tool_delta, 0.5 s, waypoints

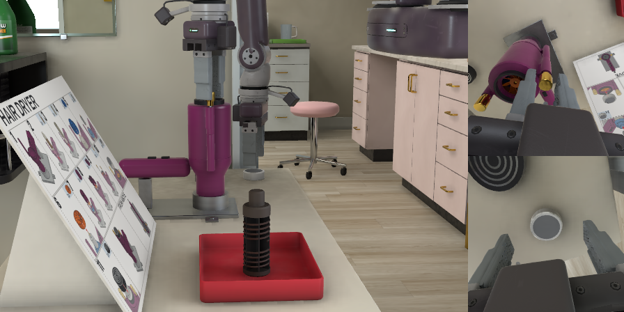R 43 308 1525, 0 100 1, 19 0 98, 94. L -43 131 1215, 0 100 0, -52 0 -86, 27. Base. Camera 361, 0 20 98, 100 0 0

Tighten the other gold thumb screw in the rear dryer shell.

R500500500 L500500500500500504473 B500500500
